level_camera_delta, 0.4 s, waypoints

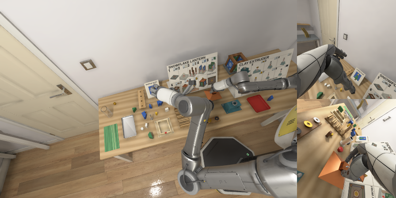R 387 973 592, -2 96 28, -100 0 -8, 13, tips 15 31 134, 20 70 136, 7 49 67, -11 47 60. L 2 595 405, 7 72 69, 97 11 -22, 104, tips 9 10 133, 25 -112 135, 6 -113 135, -11 -113 131. Base. Camera 1853, -13 86 50, 99 15 0

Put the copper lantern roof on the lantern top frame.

R508361587478515493487t508532488i502469487m500500500r500499501 L500500501 B500500500
